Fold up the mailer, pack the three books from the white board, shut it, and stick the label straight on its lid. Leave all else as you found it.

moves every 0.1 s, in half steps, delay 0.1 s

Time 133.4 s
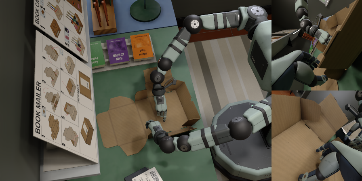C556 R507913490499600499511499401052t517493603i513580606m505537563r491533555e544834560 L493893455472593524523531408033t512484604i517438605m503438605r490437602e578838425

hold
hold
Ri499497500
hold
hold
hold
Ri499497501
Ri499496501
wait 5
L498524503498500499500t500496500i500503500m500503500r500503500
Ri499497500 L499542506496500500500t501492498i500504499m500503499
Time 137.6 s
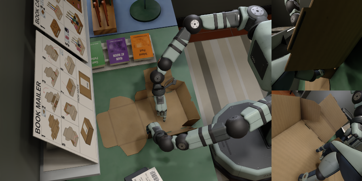C556 R507913490499600499511499401052t517493603i513579606m505537563r491533555e544834560 L493902457473595518524524406001t513469605i518455605m503456606r490457603e576840428

Ri499498500 Lt501484494i499507496m500504497r500503500
Ri499499500 Lt503474488i499511494m501507496
L498504499t503474487i499513493m501508495
L498504499498500499500m501509495
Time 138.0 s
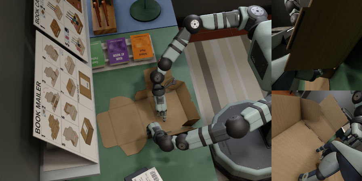C556 R507913490499600499511499401052t517494603i513580606m505537563r491533555e544834560 L493902457473595517524524406000t513466604i517456605m504456605r490460603e576840428

L499502502487496494500t503477488i499514493m500510495
L500502504473494490500
L500502507467494489500
L501500506469492490500
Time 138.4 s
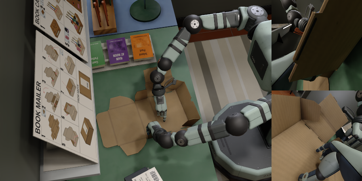C556 R507913490499600499511499401052t517494603i513580606m505537563r491533555e544834560 L493902457476597508527514405000t513465603i516456605m504455605r490460602e575835430

L506496509479494492500
L513492510490498496500
L521490511496498500500
L529490513497498501500e519462481
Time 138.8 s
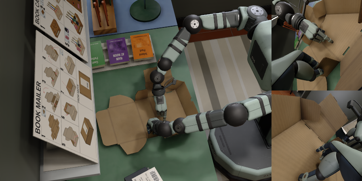C556 R507913490499600500511500401052t517494603i513580606m505537563r491533555e544833560 L494900458480598491531497405000t513466604i515456604m504456605r490460602e574826434

L539492517498500499500
Ri498498500 L546496521
L552506523499500497500
L554516519498500496500
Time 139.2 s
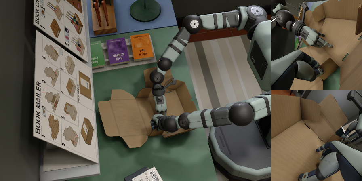C556 R507913490499600499511500401052t518494603i513580606m505537563r491533555e544833560 L501896461476596488532496405000t514467604i515456604m504456606r490461601e579816429

L553528516499500494500
L553538514500498493500t502474487i501513494m500508495
L549546509
L545554504499498490500
